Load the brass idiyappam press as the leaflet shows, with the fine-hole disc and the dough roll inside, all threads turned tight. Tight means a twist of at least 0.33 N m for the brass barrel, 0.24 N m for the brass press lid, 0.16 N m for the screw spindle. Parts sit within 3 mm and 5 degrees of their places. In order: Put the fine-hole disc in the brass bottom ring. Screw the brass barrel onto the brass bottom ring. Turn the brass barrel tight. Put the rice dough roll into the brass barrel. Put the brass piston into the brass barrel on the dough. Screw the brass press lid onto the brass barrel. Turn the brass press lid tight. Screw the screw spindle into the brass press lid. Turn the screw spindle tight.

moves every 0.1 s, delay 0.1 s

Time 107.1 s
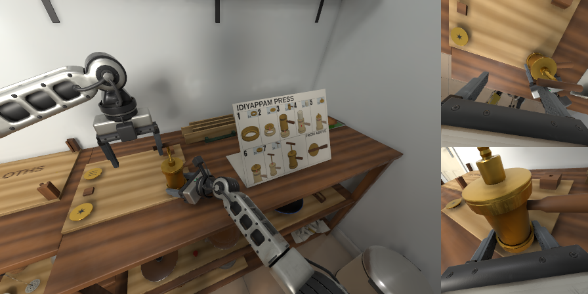C537 R462611348420541544548500588069e545592263 L447570335499600500589501545100e393532291

L495501524500497500500
L505501525500497500500
L514501522
L521500514
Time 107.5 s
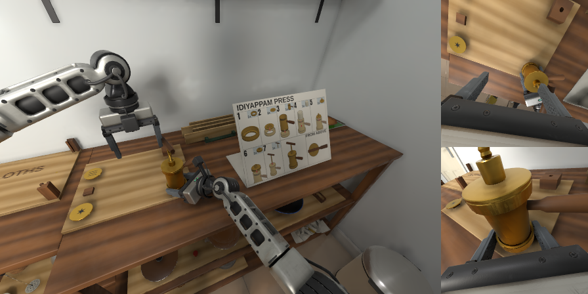C537 R462611348420541544548500588069e545592263 L446570345500600499587500549100e396532294

L526501505
L525501503
L520500507
L516500509
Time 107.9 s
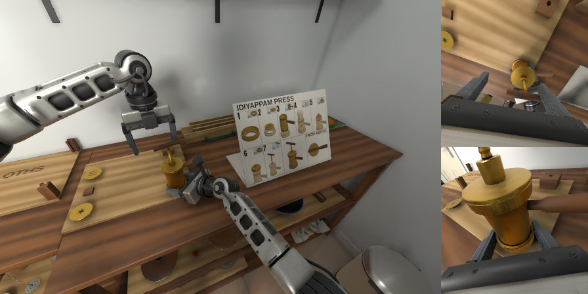C537 R462611348420541544548500588069e545592263 L456570348499600500587501549100e403533300

L515500505
L513500498
L510500491
L506500490
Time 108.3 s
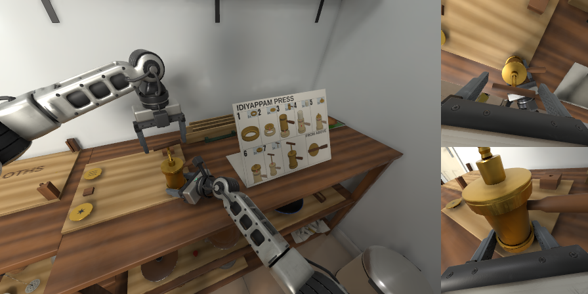C537 R462611348420541544548500588069e545592263 L462570349499600500587501549100e408532304

L502500495
hold
hold
L500500500500500500460
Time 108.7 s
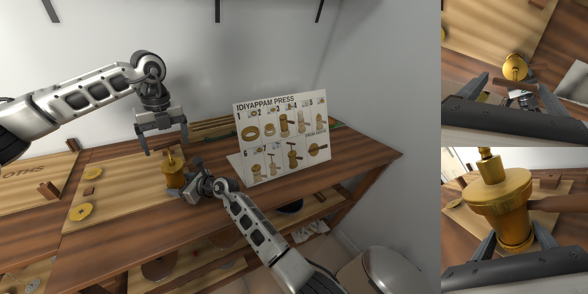C537 R462611348420541544548500588069e545592263 L463570347500600500587500549100e408533304

L500500500500500500460
L500500500500500500460
L499500500500500500490
L499500500500504500490
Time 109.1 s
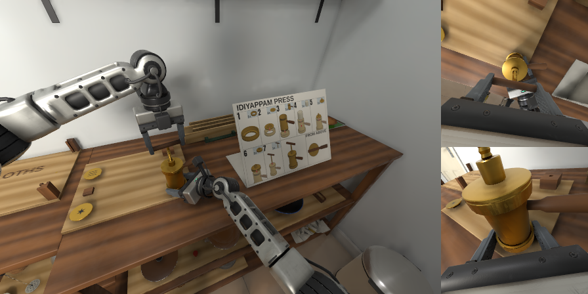C537 R462611348420541543548500588069e545592263 L463570347500600500587500549079e408533304

L500500500500511500490
L500500500500515501500
L500500500500516500500
L500500500500516500500
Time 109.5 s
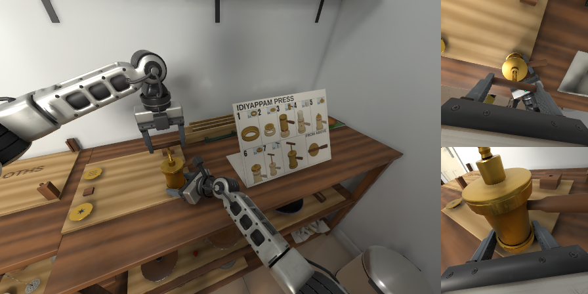C537 R462611348420541544548500588069e545592263 L464570347499600500594501534079e408533304

L500500500500517500500
L500500500500516500500
L500500500500513500500
L500500500500511500500
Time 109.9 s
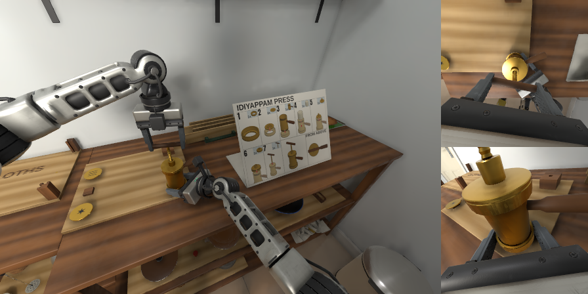C537 R462611348420541544548500588069e545592263 L464570347499600500599501511079e408533304

L500500500500509500500
L500500500500507500500
hold
hold
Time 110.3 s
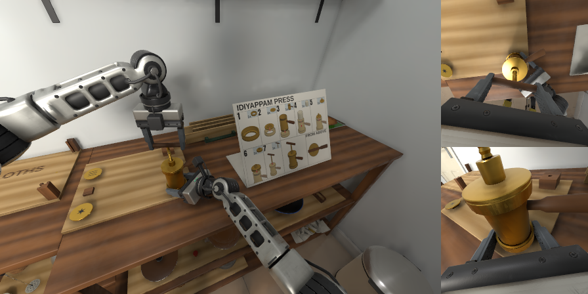C537 R462611348420541545549500587069e545592263 L463571347500600500600500501079e408533304

R500500500500498500519 L500500500500502500521
hold
hold
hold
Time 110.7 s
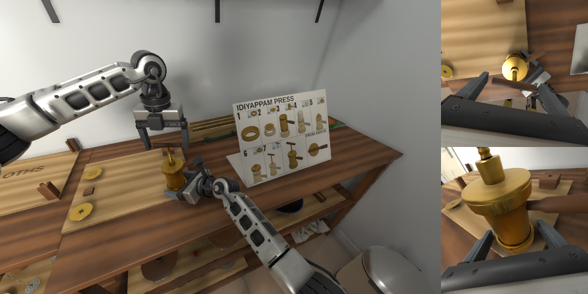C537 R462611348420541544548500588088e545592263 L464571347500600500600500500100e408533304

R501500499 L500499499
R509497495 L499495493503500500500
R519494490 L497490486507500499500
R525493486501499500500 L496483478511500498500
